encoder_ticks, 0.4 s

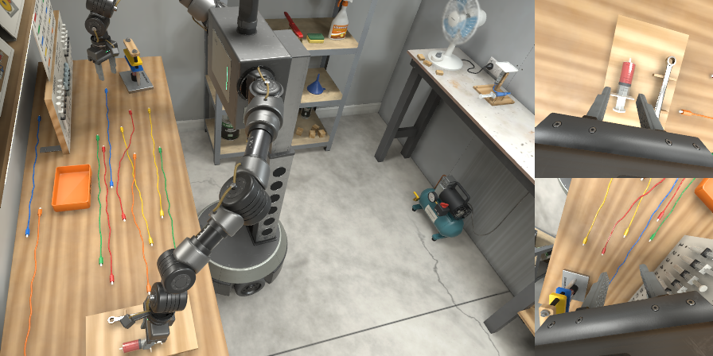R joints -53 147 42 112 -55 19 31, 501 -300 1107, 0 0 -100, 76 65 0, 54. L joints 87 66 -124 56 -37 20 -91, 534 698 927, 34 -2 -94, -7 -100 0, 46. Torso joints 840. Base. Camera 501 1170 2050, -32 -61 -73, -93 35 12
1443,3718,2523,3319,1419,2263,2401,54,3041,2801,637,2689,1630,2275,1011,46,840,0,0,2048

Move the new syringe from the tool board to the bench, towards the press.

1443,3719,2523,3318,1419,2263,2401,54,2979,2761,648,2630,1674,2300,1028,46,840,0,0,2048
